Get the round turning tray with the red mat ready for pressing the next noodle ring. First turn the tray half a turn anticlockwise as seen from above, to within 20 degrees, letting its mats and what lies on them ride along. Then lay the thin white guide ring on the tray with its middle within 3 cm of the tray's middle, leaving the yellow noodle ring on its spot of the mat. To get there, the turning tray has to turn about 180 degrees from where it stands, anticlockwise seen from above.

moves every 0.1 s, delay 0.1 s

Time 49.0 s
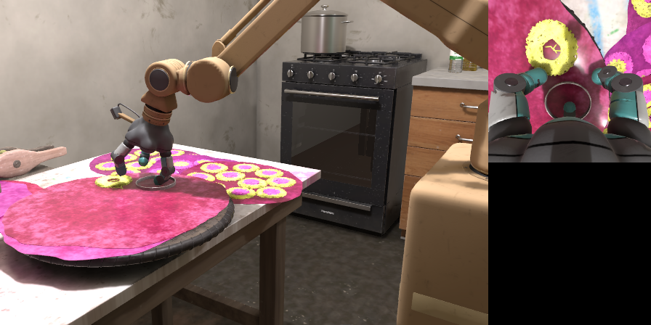C516 R442576498467594513577519561072t500454619i539523619m459524619e543469464

hold
Rm494504502
hold
hold
Rm494503501
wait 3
Rm494503501
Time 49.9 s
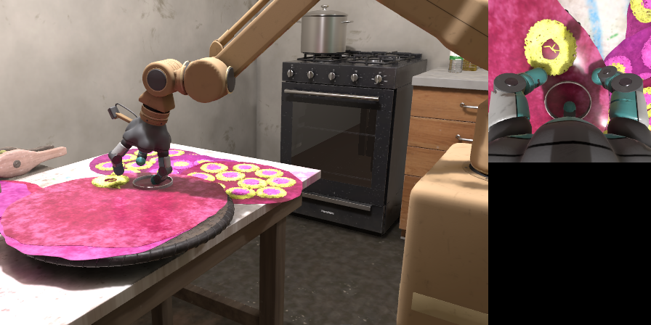C516 R441576499467593513577519561071t500454619i539523619m460523619e543469465

hold
hold
hold
hold
hold
hold
Rm495503502
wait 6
Rm494503501
hold
hold
hold
R500503501
R500503502
R500502503
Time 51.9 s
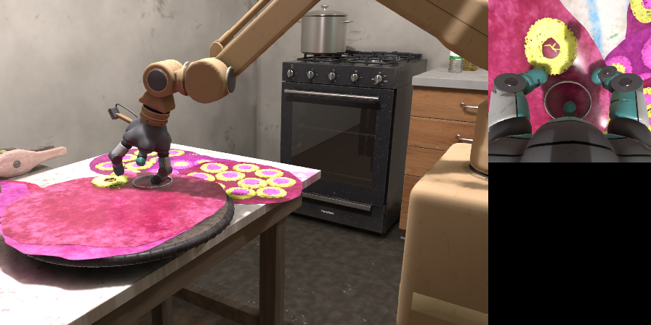C516 R441576499466593513577519562070t500454619i539523619m461523619e543469465

R500502503
hold
hold
hold
hold
R501497501
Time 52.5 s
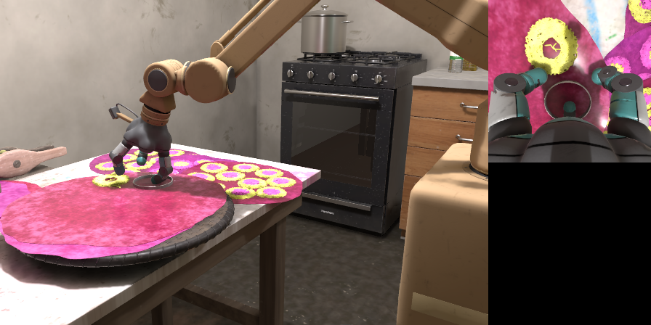C516 R441576499466593513577519562071t500454619i539523619m461523619e543469465

R502491501500500500500t500502499i499499499m499501500
R506487501498500496500t500505496i496497496m505497496
R511485502497500492500t500509493i493496493m510494492
R515488503497500490500t500511492i491495492m510494492
R517491503496500490500t500511494i490494494m510494493
